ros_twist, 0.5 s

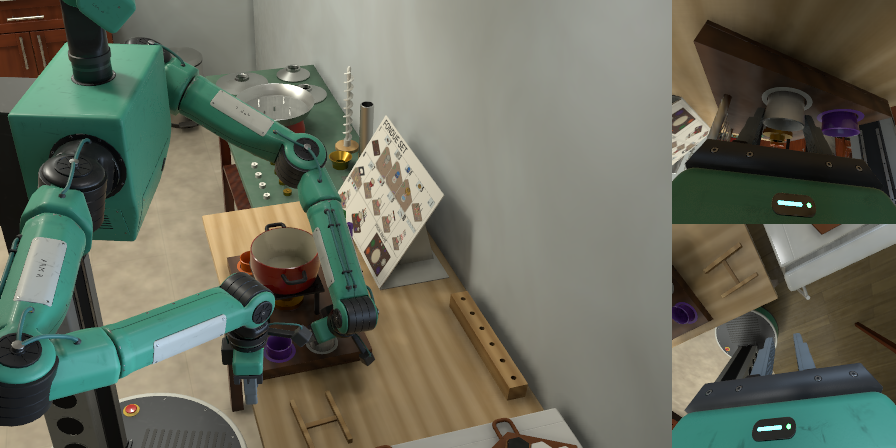R 382 -396 265, 0 1 -100, 9 -100 -1, 28. L 487 -31 60, -35 54 -76, -84 -55 0, 57. Base. Camera 551 -1348 1309, -2 81 -58, 100 4 2

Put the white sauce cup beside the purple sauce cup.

right_twist: {linear: {x: 0.000, y: 0.000, z: 0.000}, angular: {x: 0.00, y: 0.00, z: 0.00}}
right_gripper: {position: 0.028}
left_twist: {linear: {x: 0.000, y: -0.001, z: -0.023}, angular: {x: 0.00, y: 0.00, z: 0.00}}
left_gripper: {position: 0.053}
cmd_vel: {linear: {x: 0.000, y: 0.000}, angular: {z: 0.000}}
